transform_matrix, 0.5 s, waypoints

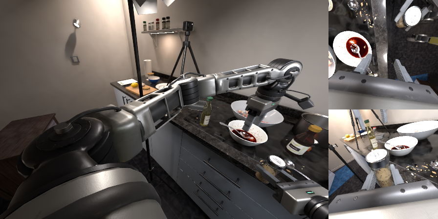R 509 45 96, 48 82 -31, 87 -50 0, 38. L 569 149 191, -1 0 -100, -99 13 1, 64. Base. Head 55 32. Camera 92 73 474, 49 69 -53, 82 -57 0
right matrix: 0.153 0.866 0.476 0.509 0.269 -0.500 0.823 0.045 0.951 0.002 -0.310 0.096; gripper: 0.038
left matrix: -0.134 -0.991 -0.009 0.569 -0.991 0.134 -0.003 0.149 0.004 0.008 -1.000 0.191; gripper: 0.064
base: 0.000 0.000 0.000
head: 0.960 0.559

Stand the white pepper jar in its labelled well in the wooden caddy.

right matrix: 0.147 0.891 0.429 0.433 0.275 -0.453 0.848 -0.056 0.950 -0.006 -0.311 0.099; gripper: 0.033
left matrix: 0.591 -0.807 0.001 0.564 -0.807 -0.591 -0.013 0.159 0.012 0.007 -1.000 0.190; gripper: 0.069
